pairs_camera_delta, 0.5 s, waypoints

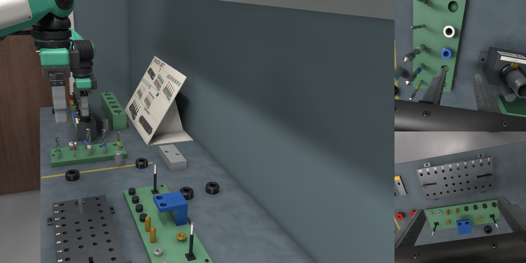R -278 -49 703, -5 92 38, -40 -37 84, 110. L -399 -76 1236, -6 92 38, -38 -37 85, 42. Base. Camera 568, 6 -92 -38

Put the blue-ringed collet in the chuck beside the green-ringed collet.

R: position x=+0 y=+0 z=+0 | L: position x=+7 y=+84 z=+2 rotation rx=-0.2 ry=+0.1 rz=-0.2 | base forward=+0 left=+0 turn_left=+0.0
